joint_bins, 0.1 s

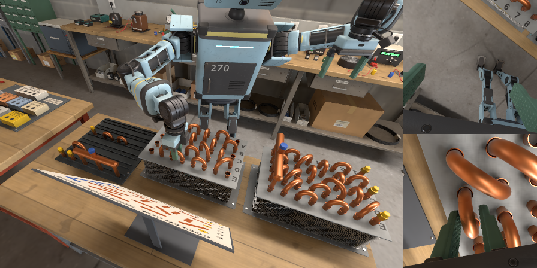R joints 93 38 -75 82 -102 94 -26, 559 -250 174, 0 1 -100, -93 37 0, 24. L joints 142 60 -95 104 114 -110 48, 409 332 440, 0 0 -100, 0 -100 0, 110. Torso joints 474. Base. Camera 1027 -200 705, -74 6 -67, 4 100 5

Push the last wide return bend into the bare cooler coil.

132 129 130 129 130 133 128 85 128 128 128 128 128 128 128 255 128 128 128 128
